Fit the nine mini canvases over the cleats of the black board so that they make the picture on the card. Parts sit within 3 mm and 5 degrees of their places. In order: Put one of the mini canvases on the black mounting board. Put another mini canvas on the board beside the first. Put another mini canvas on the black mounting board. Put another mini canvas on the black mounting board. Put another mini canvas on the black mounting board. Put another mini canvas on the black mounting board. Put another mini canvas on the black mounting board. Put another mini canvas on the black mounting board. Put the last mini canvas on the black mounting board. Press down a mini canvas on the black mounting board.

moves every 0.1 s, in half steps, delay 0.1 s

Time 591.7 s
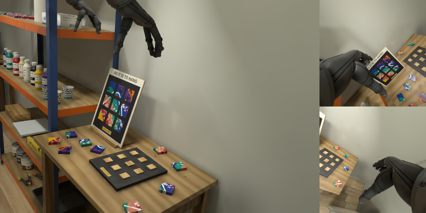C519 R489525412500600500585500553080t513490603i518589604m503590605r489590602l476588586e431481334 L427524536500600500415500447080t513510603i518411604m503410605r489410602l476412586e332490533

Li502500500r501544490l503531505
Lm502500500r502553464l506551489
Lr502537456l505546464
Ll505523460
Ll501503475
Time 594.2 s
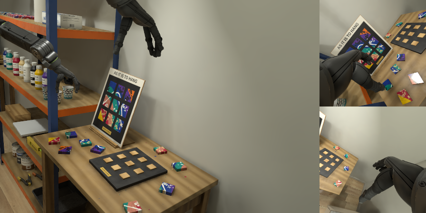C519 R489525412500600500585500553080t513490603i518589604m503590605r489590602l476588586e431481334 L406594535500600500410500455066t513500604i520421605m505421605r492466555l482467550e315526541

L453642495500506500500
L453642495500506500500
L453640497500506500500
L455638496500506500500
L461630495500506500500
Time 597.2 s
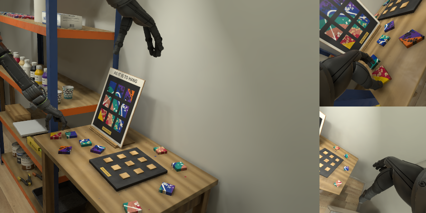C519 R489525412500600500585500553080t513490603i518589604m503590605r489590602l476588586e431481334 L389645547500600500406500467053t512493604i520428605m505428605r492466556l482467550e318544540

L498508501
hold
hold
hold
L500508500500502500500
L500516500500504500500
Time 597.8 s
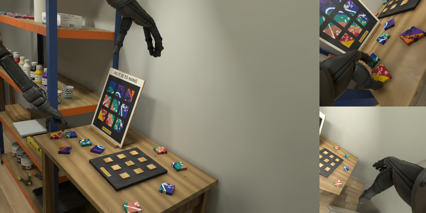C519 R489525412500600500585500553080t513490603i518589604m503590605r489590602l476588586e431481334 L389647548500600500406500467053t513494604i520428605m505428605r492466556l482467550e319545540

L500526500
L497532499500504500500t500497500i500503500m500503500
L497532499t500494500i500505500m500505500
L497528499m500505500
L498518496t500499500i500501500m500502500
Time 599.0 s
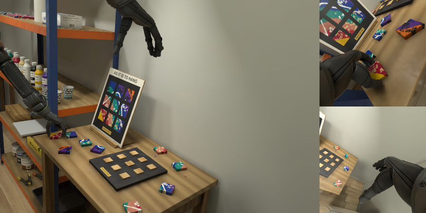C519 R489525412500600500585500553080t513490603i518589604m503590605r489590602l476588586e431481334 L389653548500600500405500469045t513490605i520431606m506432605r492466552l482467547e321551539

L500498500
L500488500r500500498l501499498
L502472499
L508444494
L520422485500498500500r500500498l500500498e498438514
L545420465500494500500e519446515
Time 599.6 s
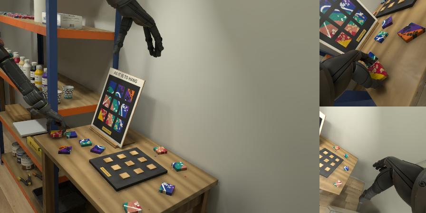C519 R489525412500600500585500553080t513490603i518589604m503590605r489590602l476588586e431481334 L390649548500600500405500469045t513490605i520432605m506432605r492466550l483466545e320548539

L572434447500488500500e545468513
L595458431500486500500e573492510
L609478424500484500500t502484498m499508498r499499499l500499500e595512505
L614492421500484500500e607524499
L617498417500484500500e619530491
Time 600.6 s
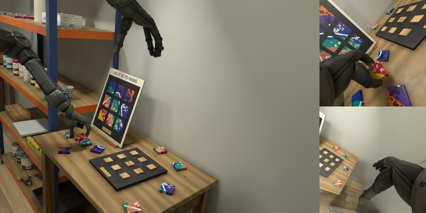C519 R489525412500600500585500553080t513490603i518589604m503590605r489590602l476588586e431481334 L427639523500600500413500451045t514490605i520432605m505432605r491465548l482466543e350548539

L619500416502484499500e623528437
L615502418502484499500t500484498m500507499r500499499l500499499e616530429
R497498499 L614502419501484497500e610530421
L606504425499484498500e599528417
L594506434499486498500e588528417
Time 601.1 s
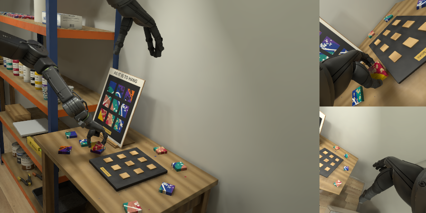C519 R489525412500600500585500553080t513490603i518589604m503590605r489590602l476588586e431481334 L450640507499600500418499442045t513490605i520432605m505432605r491464547l482465542e373554527

L574510446499488498500
L554514461502492499500
L533512476
L517510489
L504506495
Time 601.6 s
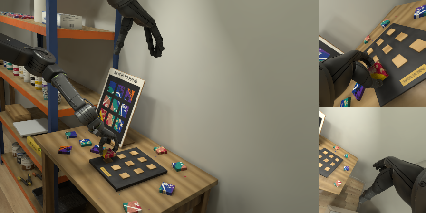C519 R489525412500600500585500553080t513490603i518589604m503590605r489590602l476588586e431480334 L462642498499600500422499437045t513490605i520432605m505432605r491464547l482465542e386558514

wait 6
L496498502
hold
hold
L496506502
L496514502t499484498r500499500
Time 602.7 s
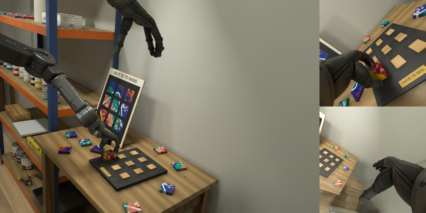C519 R489525412500600500585500553080t513490603i518589604m503590605r489590602l476588586e431480334 L463643498500600500422500437045t513490605i520432605m505432605r491464547l482465542e386559513

L496522502
L496526502
L496524502499498498500
L496522500
L496516502t502484498
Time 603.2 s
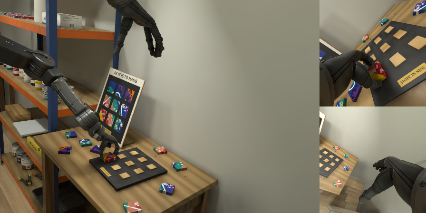C519 R489525412500600500585500553080t513490603i518589604m503590605r489590602l476588586e431480334 L463647498500600500422500437045t511490605i520432605m505432605r491464547l482465542e386562511

L496512500500500500500
hold
hold
hold
L496500502
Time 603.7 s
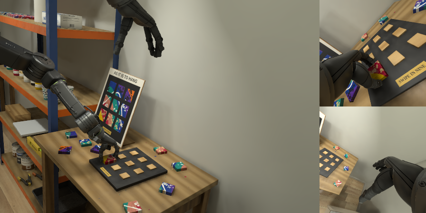C519 R489525412500600500585500553080t513490603i518589604m503590605r489590602l476588586e431480334 L463649498500600500423500437045t512490605i520432605m505432605r491464547l482465542e386563510

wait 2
Lt501492499i499504499m500504499
Lt499500500i499500500m500500501
Lt500501500i500499500m500499500
Lt500501500i500498500m500498500
Lt500502500i500498500m500498499
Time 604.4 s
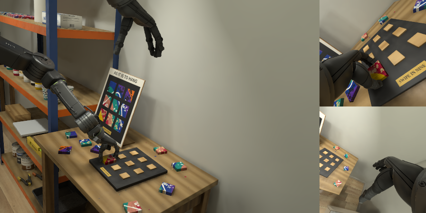C519 R489525412500600500585500553080t513490603i518589604m503590605r489590602l476588586e431480334 L463649498500600500423500437049t513492605i520430605m505430606r491464547l482465542e386563510

Lt500502500i500497500m500497500
Lt500502500i500498500m500498500
Lr500500501l500501501
L498492501r500502505l500502504
L498478501r500501504l500501503
L500452500500498500500r500502505l501501505e503470519
L501420497500494500500r500501504e506452529
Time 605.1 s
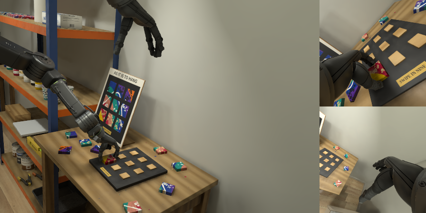C519 R489525412500600500585500553080t513490603i518589604m503590605r489590602l476588586e431480334 L463648498500600500423500437053t512494605i520428605m505428605r492465551l482466546e386563510

L505390493500490500500r500501504l500500502e508436532
L509366491500486500500r500500502l500500501e511428530
L511352487500482500500t500506500i500494500m500494500r500500501l500500501e515426521
L515344486500480500500e519418515
L517342485498478501500l500500501e529402503
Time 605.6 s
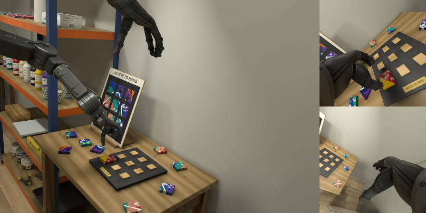C519 R489525412500600500585500553080t513490603i518589604m503590605r489590602l476588586e431481334 L465626497501600500428501431059t512496605i520425605m505425606r492466555l482467549e387552516

L517342485498476501500e533376494
Re503498505 L517342485499476503500e537358481
L517340485501476502500e534350469
L517340485501476502500e529346456
L515342486501476502500e521346444
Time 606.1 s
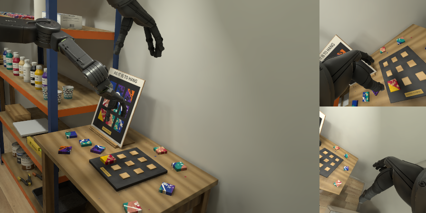C519 R489525412500600500585500553080t513490603i518589604m503590605r489590602l476588586e431480334 L469597494500600500439500421065t512500605i520422605m505422605r492466555l482467550e393530515

L513348486500478500500e514358439
L513360486500480500500e506380441
L510380488500482500500e503404445
L509404491500486500500e501432454
L506432495500490500500e501456468
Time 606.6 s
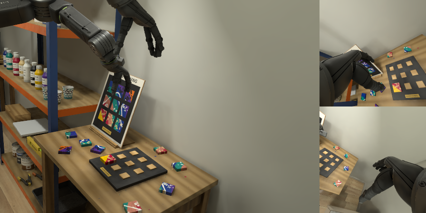C519 R489525412500600500585500553080t513490603i518589604m503590605r489590602l476588586e431480334 L472571491500600500450500413065t512500605i520422605m505422605r492466555l482467550e395504506

L503456496
L500476500500496500500
hold
hold
hold
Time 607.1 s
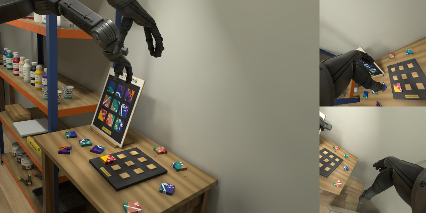C519 R489525412500600500585500553080t513490603i518589604m503590605r489590602l476588586e431480334 L473564491500600500453500411065t512500605i520422605m505422605r492466555l482467550e395498502

hold
R498500496 L496498500
R508502480502504499500
R524510450503510496500
R540524412504518495500
R554546378505526497500e498590427
R562576358506528499500e502624416
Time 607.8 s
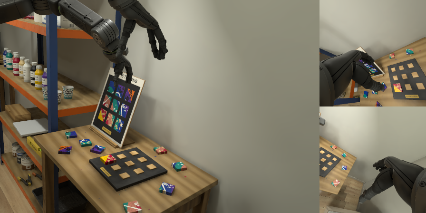C519 R492526406501600501587499550080t513490603i518589604m503590605r489590602l476588586e431484330 L473564491500600500453500411065t512500605i520422605m505422605r492466555l482467550e395498502

R561614361506528504500e511656420
R553650389505522506500e523680439
R539680440502514508500e537696467
R523692502498502510500e549702499
R506686564495490507500e561696536
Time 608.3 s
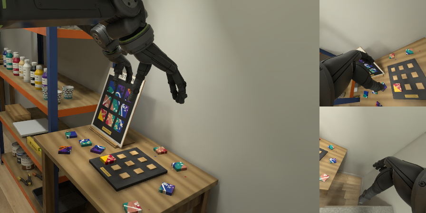C519 R504547382499600507594498535080t513490603i518589604m503590605r489590602l476588586e432513315 L473564490500600500453500411065t512500605i520422605m505422605r492466555l482467550e395498502

R494664615493480504500e571680569
R484632648492474497500e570658588
R478594658492470493500e567624600
R474562646493472490500e557586592
R475536614495478489500e541558576
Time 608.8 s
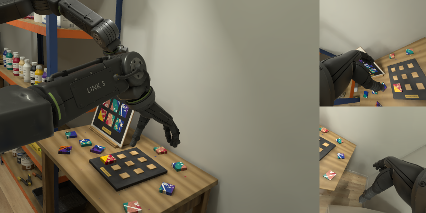C519 R504577400496600503590503544080t513490603i518589604m503590605r489590602l476588586e444545325 L473564491500600500453500411065t512500605i520422605m505422605r492466555l482467550e395498502

R481518573496486493500e527528549
Re514516527
hold
hold
hold
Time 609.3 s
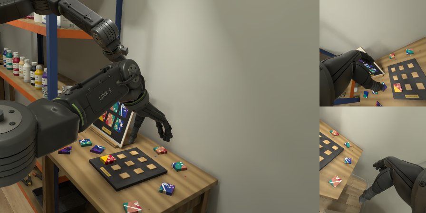C519 R502582414500600500585500553080t513490603i518589604m503590605r489590602l476588586e450552335 L473564491500600500453500411065t512500605i520422605m505422605r492466555l482467550e395498502

hold
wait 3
R494496501
hold
hold
hold
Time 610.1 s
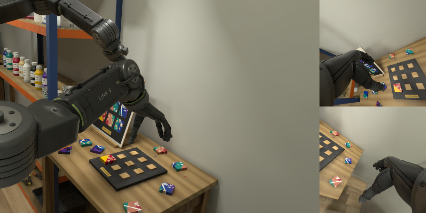C519 R502582414500600500585500553080t513490603i518589604m503590605r489590602l476588586e450552335 L473564491500600500453500411065t512500605i520422605m505422605r492466555l482467550e395498502

hold
R496498500 B502500503
B507499514
B515498529
B524497545
B531496557
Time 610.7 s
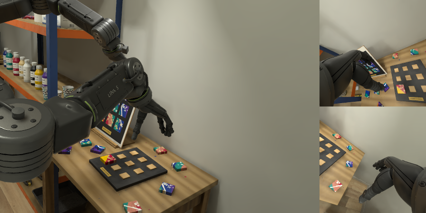C519 R504581424500600500582500557080t513490603i518589604m503590605r489590602l476588586e455552340 L471563498500600500458501409065t512500605i520422605m505422605r492466555l482467550e394498505

B536496567
B539496574
B540496577
B540496576
B538497571
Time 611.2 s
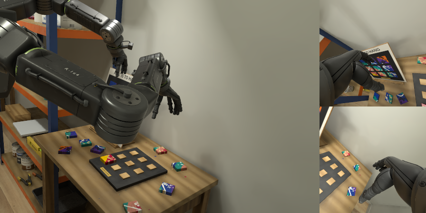C519 R514582473500600500565500576080t513490603i518589604m503590605r489590602l476588586e485552376 L463564537500600500482500402065t512500605i520422605m505422605r492466555l482467550e386498522

B534497563
B528497552
B520497539
B512498523
hold
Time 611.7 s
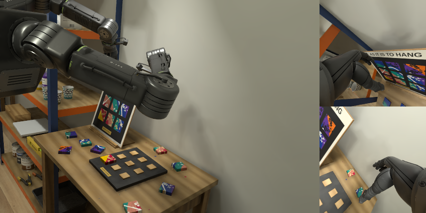C519 R512582511500600499550501587080t513490603i518589604m503590605r489590602l476588586e503552413 L450564564500600500501500400065t512500605i520422605m505422605r492466555l482467550e377498536

hold
hold
hold
hold
hold
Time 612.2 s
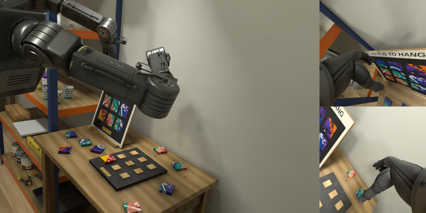C519 R511582511500600500549500587080t513490603i518589604m503590605r489590602l476588586e504552416 L450564564500600500502500400065t512500605i520422605m505422605r492466555l482467550e376498536

hold
hold
hold
hold
Ri501500500r500487501l500496502
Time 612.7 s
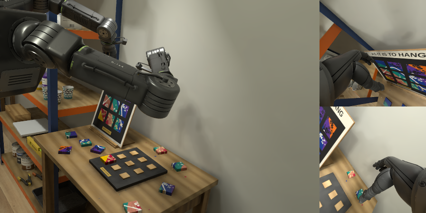C519 R512582511500600500549500587080t513490603i518589604m503590605r489590602l476588586e504552416 L450564564500600500502500400065t512500605i520422605m505422605r492466555l482467550e376498536

Ri502500500m501500500r500463494l502476506
Rm502500500r502447471l505451493
Rr502459456l506450469
Rr502483463l504471462
Rr501497483l501494472
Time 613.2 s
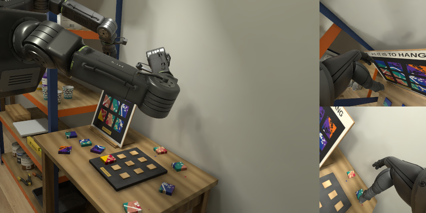C519 R512582511500600500549500587080t513490603i520589604m505590605r491534568l482534570e504552416 L450564564500600500502500400065t512500605i520422605m505422605r492466555l482467550e376498536

Rl500500490
Rt500501500i500496501m500498500r500499496l500500495
R496508502500502500500t500507501i500492501m500493500
R497520504500506500500t500510501m500489500
R500546509500512500500i500495500m500495500
